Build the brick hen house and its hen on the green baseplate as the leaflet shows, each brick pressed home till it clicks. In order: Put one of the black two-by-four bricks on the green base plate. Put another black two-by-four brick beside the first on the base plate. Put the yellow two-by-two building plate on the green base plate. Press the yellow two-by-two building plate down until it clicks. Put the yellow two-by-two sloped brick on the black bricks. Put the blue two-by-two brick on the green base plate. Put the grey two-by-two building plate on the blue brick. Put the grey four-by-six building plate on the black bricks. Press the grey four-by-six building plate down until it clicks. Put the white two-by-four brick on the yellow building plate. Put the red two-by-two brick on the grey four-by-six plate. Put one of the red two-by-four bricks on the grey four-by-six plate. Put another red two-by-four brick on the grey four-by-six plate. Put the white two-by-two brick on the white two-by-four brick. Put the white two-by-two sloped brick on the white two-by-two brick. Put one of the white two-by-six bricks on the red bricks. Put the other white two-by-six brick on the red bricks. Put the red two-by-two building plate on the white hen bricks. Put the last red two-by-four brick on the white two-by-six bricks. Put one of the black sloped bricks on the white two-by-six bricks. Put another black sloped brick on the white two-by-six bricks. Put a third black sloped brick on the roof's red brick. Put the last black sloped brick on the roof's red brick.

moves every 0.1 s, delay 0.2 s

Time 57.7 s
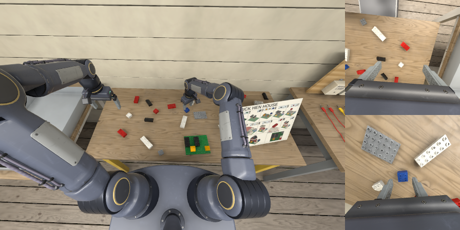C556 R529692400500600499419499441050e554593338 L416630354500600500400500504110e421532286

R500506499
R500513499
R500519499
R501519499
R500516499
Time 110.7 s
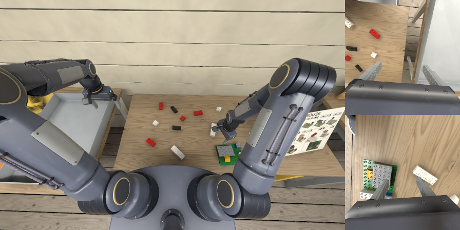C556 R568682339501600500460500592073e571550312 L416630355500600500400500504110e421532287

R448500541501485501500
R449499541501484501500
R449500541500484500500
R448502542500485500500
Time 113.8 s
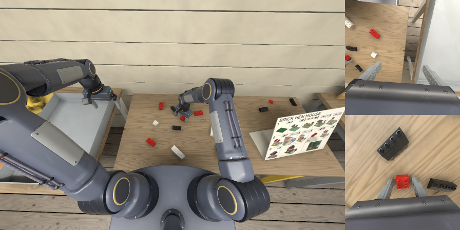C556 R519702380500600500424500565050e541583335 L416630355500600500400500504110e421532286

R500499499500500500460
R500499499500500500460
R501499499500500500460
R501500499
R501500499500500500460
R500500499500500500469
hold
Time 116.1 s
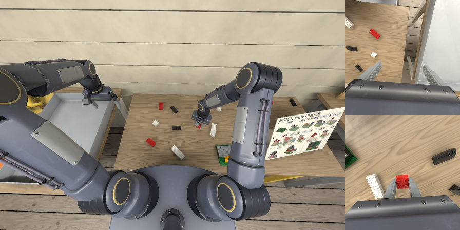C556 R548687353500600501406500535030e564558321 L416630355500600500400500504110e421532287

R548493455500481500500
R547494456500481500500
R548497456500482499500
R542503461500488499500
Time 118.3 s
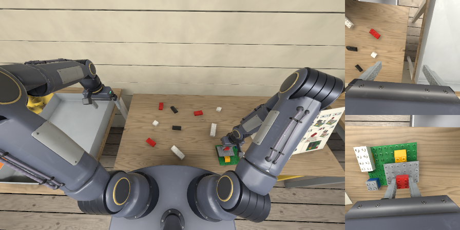C556 R582693320500600500400500494030e586557311 L416630355500600500400500504110e421532287

R500503499
hold
hold
R500506499
R500509499
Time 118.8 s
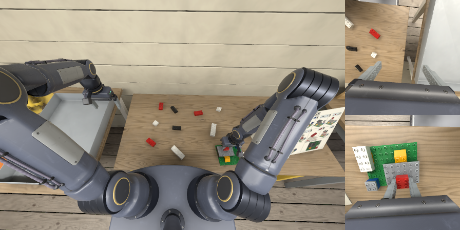C556 R582693321500600501400500494030e586557312 L416630355500600500400500504110e421533287

R500510499
R500511499
hold
R500510499
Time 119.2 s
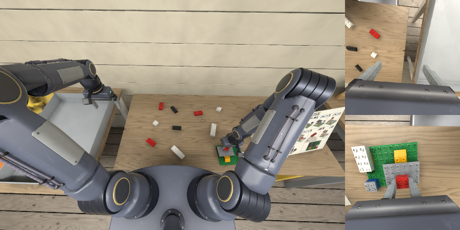C556 R583694321500600501400500494030e586558313 L416630355500600500400500504110e421533288

R500506499
R500503499
R500502499
hold
hold
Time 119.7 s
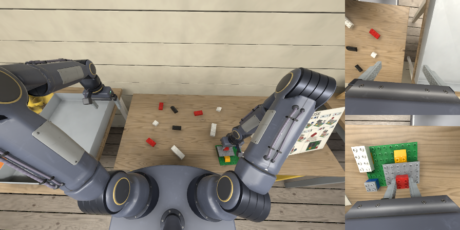C556 R582694321500600501400500494030e585558313 L416630355500600500400500504110e421533287

hold
R500502499500499500511
hold
hold
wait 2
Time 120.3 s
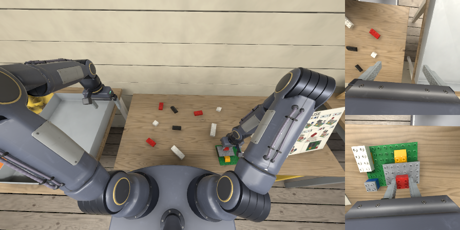C556 R582694321500600501400500494030e585558313 L416630355500600500400500504110e421532287

hold
hold
hold
hold
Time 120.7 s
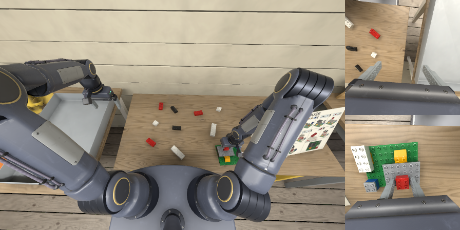C556 R582695321500600501400500494041e585558313 L416630355500600500400500504110e421532287

R500499499
R499499499
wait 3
R500491499500500500540
R498482500e510486480
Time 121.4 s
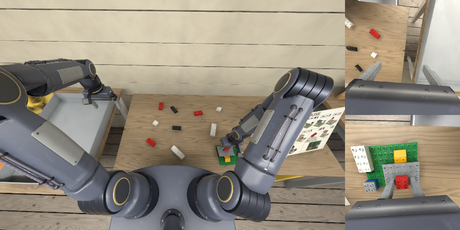C556 R582695320500600501400500494041e584558313 L416630355500600500400500504110e421532287

R489476500500501500500
R477475501500502500500
R458481504500504500500
R443490506500507500500
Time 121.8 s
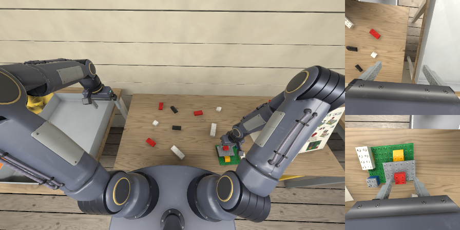C556 R577686321500600501400500495071e584550306 L416630355500600500400500504110e421532287

R434498506500511500500
R433503505500513500500
R434505505500514500500
R434505506500514501500
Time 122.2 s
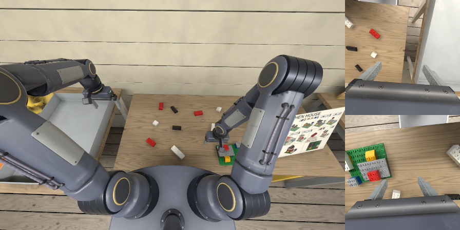C556 R552684324501600500400501509081e559548314 L416630355500600500400500504110e421532287

R434506506500514501500
R433506506500514501500
R434506506500514500500
R434505506500515501500e456512496
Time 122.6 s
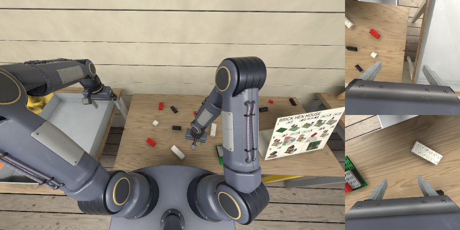C556 R528686327501600500404501527081e540550316 L416630355500600500400500504110e421532287

R434505506501514501500e460513495
R434506506501514501500e460515493
R434506506500514500500
R435505506500513501500
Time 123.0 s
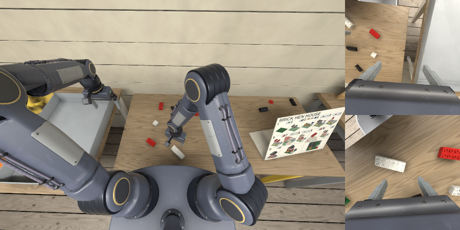C556 R496689331501600500413500549081e516556314 L416630355500600500400500504110e421532287

R437505506500510501500
R443505505500507501500
R458503504
R473501502
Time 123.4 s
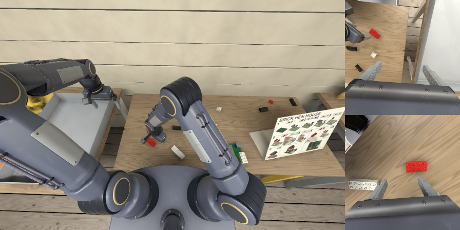C556 R473691333501600500421501561081e504562311 L416630355500600500400500504110e422532287

R488500501
hold
hold
hold
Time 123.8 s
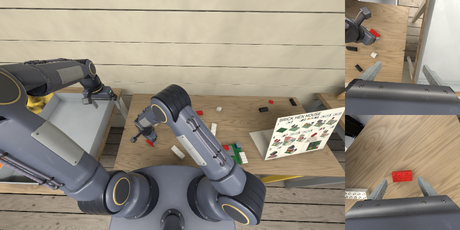C556 R463692335500600500422500562081e498568309 L416630355500600500400500504110e422532287

hold
hold
hold
R502500499
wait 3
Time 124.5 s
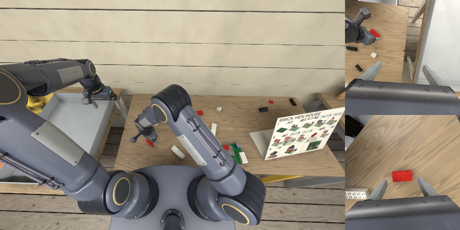C556 R463692335500600500422500562081e498568309 L416630355500600500400500504110e422532287

R500505499
R500512499
R500519499
R501520499
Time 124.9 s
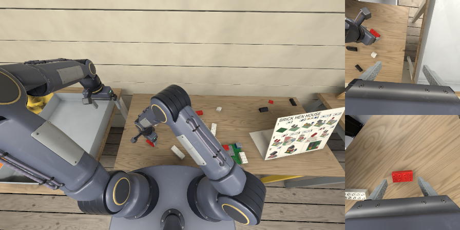C556 R463695335500600500422500562081e497570310 L416630355500600500400500504110e422532287

R501517499
R501510500
R501504500
R501501499
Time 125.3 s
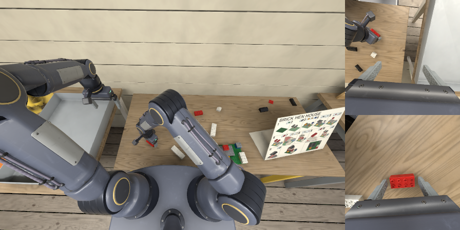C556 R463701335500600500422500562081e495574311 L416630355500600500400500504110e422532287

hold
hold
R501499499501500500460
R501499499501500500460
R501499500500500500460
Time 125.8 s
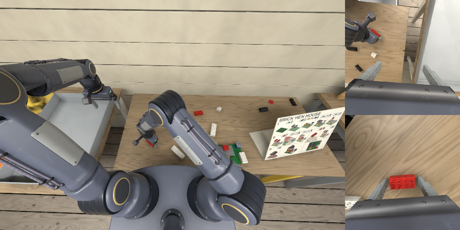C556 R463702335500600500422500562081e495575311 L416630355500600500400500504110e422532287

R500499500
hold
R501499499500500500460
R501499499500500500490
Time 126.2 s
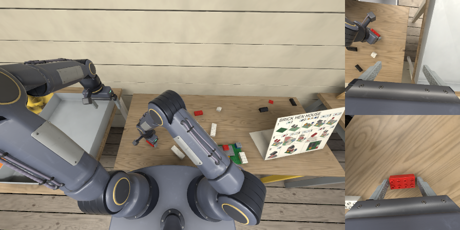C556 R463702335500600500422500562063e495575311 L416630355500600500400500504110e422532287

R501499499500500500490
R501499499500500500490
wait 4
R501492499
R504483499
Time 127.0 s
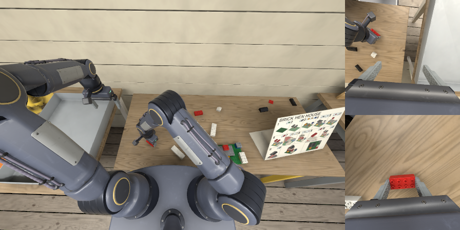C556 R463702335500600500422500562062e495575311 L416630355500600500400500504110e422532287

R518476496501501500500
R535474494500504500500
R550478492500508500500e530468503
R559483491500511500500e532472504
